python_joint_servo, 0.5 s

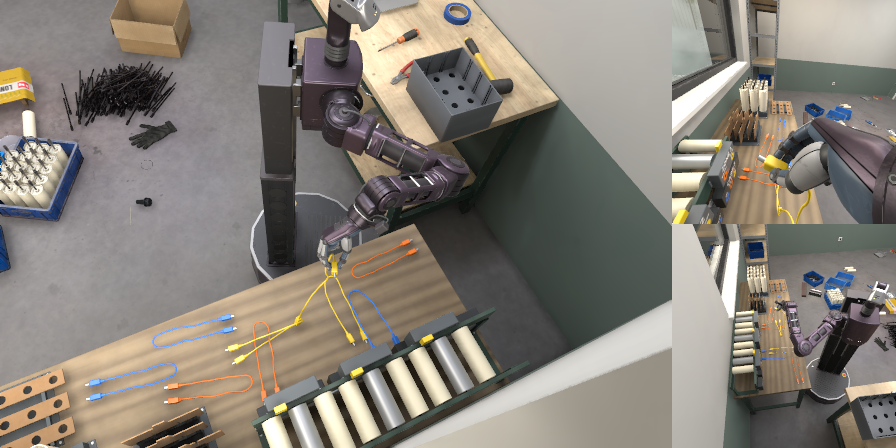R joints 85 23 65 128 -95 -66 37, 55 -553 1197, 2 -57 -82, -100 -3 0, 10, tips 13 29 104, 20 52 105, 6 51 105, -9 35 48, -18 34 43. Torso joints 725. Base. Camera -24 -1020 2232, 7 48 -87, 100 0 8
arm.servo_j([1.490, 0.394, 1.130, 2.235, -1.651, -1.146, 0.652])
arm.gripper.move(0.010)
arm.move_thumb(0.013, 0.029, 0.104)
arm.move_index(0.020, 0.052, 0.105)
arm.move_middle(0.006, 0.051, 0.105)
arm.move_ring(-0.009, 0.035, 0.048)
arm.move_little(-0.018, 0.034, 0.043)
torso.move(0.725)
base.move(0.000, 0.000, 0.000)

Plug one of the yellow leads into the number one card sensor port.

arm.servo_j([1.521, 0.407, 1.062, 2.197, -1.720, -1.175, 0.692])
arm.gripper.move(0.000)
arm.move_thumb(0.015, 0.049, 0.096)
arm.move_index(0.018, 0.042, 0.101)
arm.move_middle(0.005, 0.041, 0.101)
arm.move_ring(-0.009, 0.035, 0.047)
arm.move_little(-0.017, 0.033, 0.044)
torso.move(0.724)
